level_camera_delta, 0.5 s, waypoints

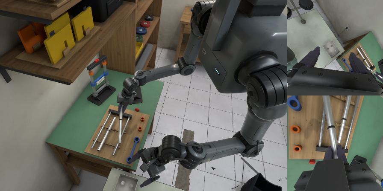R -98 962 776, -27 95 -15, -95 -29 -10, 19. L 17 775 300, -53 84 -9, -45 -19 87, 94. Base. Camera 1088, 4 73 69, 100 -5 0

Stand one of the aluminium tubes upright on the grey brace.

R523432563539457533481 L500500500500500500500 B500500500
